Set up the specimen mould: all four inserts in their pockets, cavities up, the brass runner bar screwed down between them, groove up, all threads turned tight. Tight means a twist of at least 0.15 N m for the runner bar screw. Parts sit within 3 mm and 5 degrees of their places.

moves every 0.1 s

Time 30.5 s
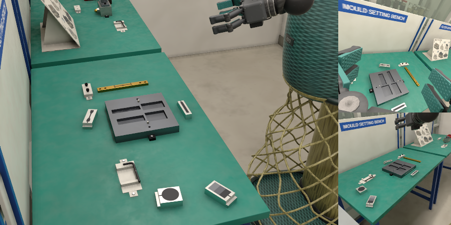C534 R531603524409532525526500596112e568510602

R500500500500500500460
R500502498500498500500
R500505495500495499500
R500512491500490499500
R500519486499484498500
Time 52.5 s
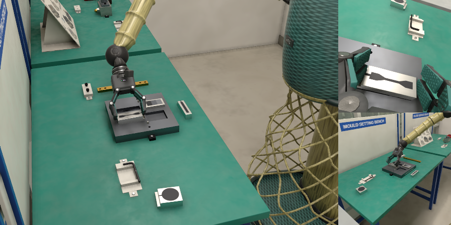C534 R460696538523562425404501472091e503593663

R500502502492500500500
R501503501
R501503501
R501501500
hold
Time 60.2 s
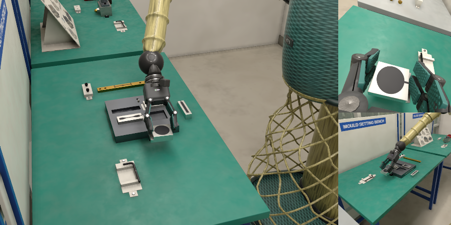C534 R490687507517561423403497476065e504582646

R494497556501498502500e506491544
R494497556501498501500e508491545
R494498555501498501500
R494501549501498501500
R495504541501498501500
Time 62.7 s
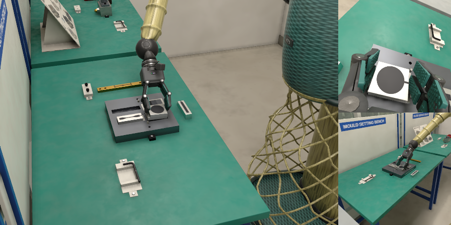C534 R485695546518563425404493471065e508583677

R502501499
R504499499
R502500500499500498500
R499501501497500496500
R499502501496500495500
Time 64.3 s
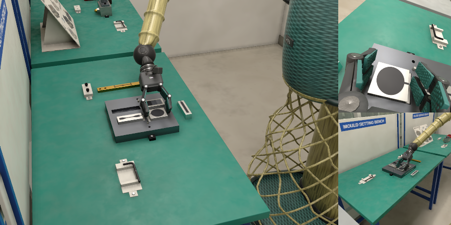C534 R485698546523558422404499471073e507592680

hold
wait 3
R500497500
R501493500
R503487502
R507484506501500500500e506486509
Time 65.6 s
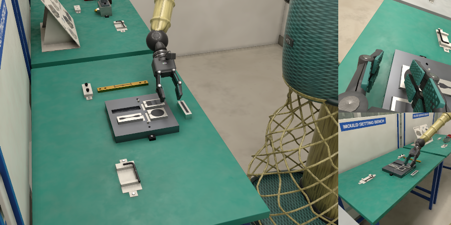C534 R499689559522561424404499471052e515580693

R530506523502498499500
R521509515
R514509507501499500500
R508509502
R503506500
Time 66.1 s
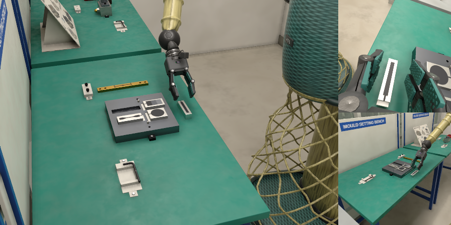C534 R510694567523562425405500470052e517580698

R500503499
hold
hold
hold
R501504498
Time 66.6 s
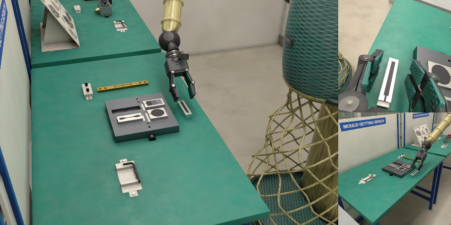C534 R510694567524562425405500470052e517580698

R501508497
R501513495
R502517494
R502515495
R501510497
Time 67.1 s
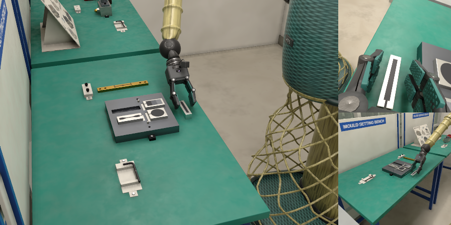C534 R510702564524562425405500469052e514586695

hold
R500501499
R500500499500500499460
R500500499500500499460
R500499500500500500460
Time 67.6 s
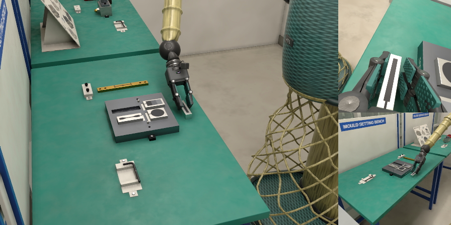C534 R510703564524562425405501470026e513587695

R501499500500500500471
hold
hold
R500496500
R500491500
R500483499e505489504
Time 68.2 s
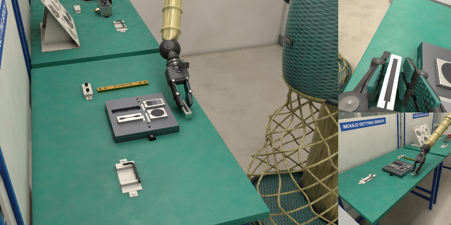C534 R510701564524562425405501469026e514586695

R499477499500502501500
R494473500500505500500
R488472499500509499500
R479479498501516498500
R470487497501523498500
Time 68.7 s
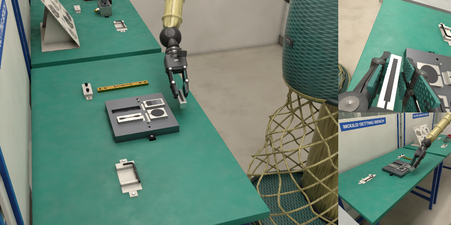C534 R505689563513562423401502484026e518576697

R464492496501529498500
R460495496501532497500
R459497496500533497500
R458498495500534497500
R458498496500534497500e491509487
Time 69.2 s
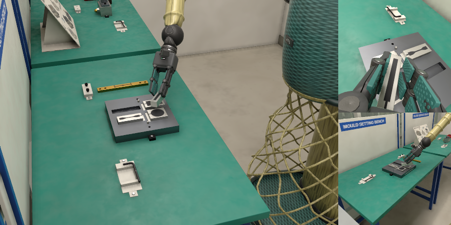C534 R483686561471563428410507542026e517578696

R459497497499534497500e489509481
R459497496498534497500e487511477
R459497496498534498500e486509472
R463500497499530498500
R468503497499526499500
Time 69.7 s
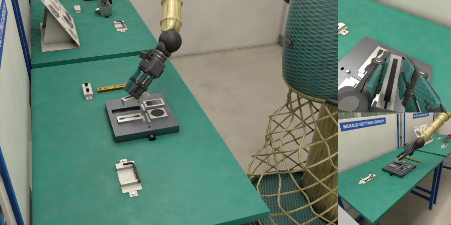C534 R460686559438565455451513586026e510581683

R477506497498520499500
R486507498499513500500
R493506500500507500500
R498505500
hold
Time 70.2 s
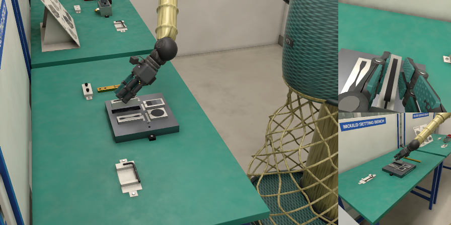C534 R453690559430565469472515595026e507586675

R501500500
hold
hold
R502505500499500500500
R502511500
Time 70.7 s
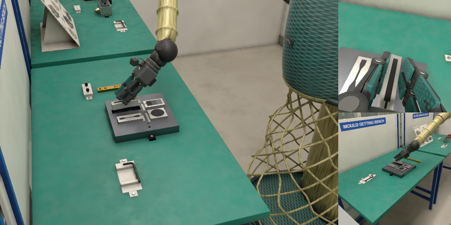C534 R453692559431565469472515595026e506588675

R501511500
R500505500
R500502500
R499500501
R500500500503500502500
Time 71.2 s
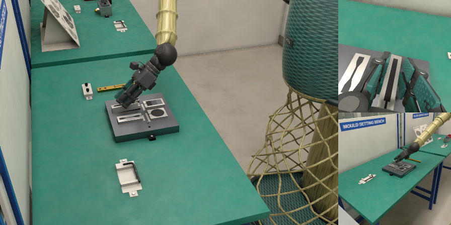C534 R452695559430565469471515595026e505591675

R501501498507500505500
R503502496509500506500
R503503496508500505500
R502504497505500503500
R502504499
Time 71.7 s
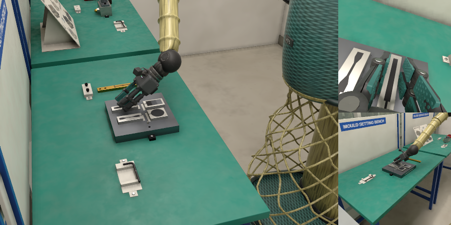C534 R453697557425562477471500596026e504589666

R501502499
R501500500
hold
hold
R501501499500500500510
R501501499500500500508
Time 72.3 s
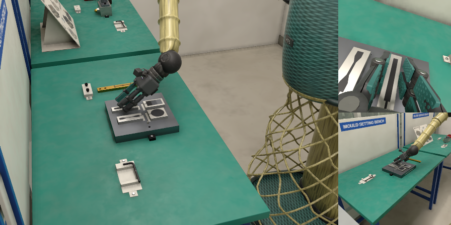C534 R453698557425562477471501596031e504590666

hold
R500500500
hold
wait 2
R500496500
R500492501
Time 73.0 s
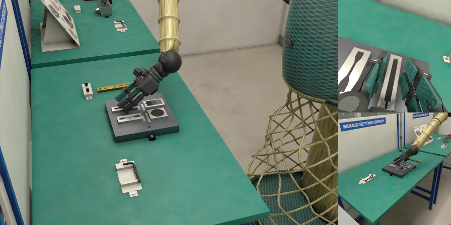C534 R453697557425562477471501596034e504590666

R500488503
R500485508
R499484518
R498486529500499500516
R498492541e513491536
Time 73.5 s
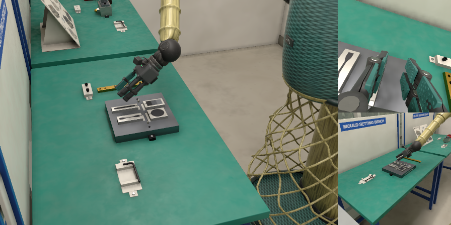C534 R453690567425562476470501595042e507584675

R498497549
R497501553500500501500
R497502555
R497503555
R497503553500499501500
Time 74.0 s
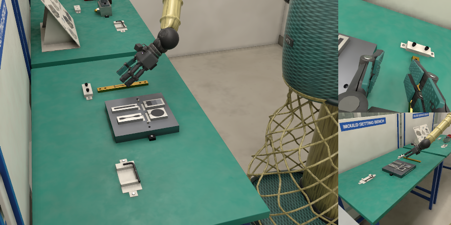C534 R451691597424561476470500595050e517584702

R497505546
R496508537
R495510524
R496511514
R497509506
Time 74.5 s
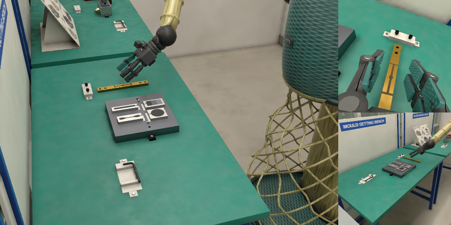C534 R449696613424561475469500595050e525589717

R498506501
hold
hold
hold
R499503500
R497507499
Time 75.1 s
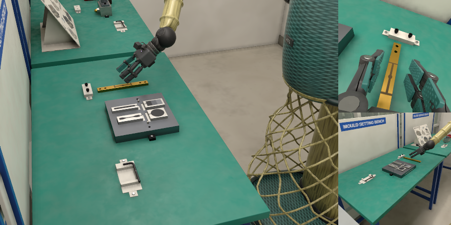C534 R448697613424560475469500595050e525590717

R496513498
R495516498500501501500e493510494
R496513498
R498509499
R499503499
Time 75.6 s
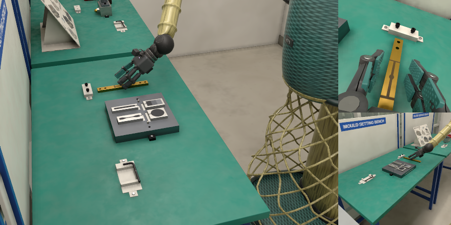C534 R446704612424560476470500595050e522595714

hold
hold
R500500500500499500460
R500500500500500500460
R500500500500500500460
